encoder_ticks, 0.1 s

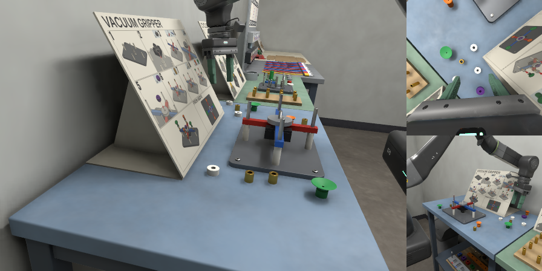R joints 12 55 55 3 79 -163, 645 -177 99, -16 8 -98, 48 88 0, 67. Torso joints 469. Camera 426 703 257, 27 -89 -36, -95 -31 5
2181,2677,2674,2080,2951,188,67,469

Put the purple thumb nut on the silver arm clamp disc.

2193,2754,2560,2098,2983,293,67,469
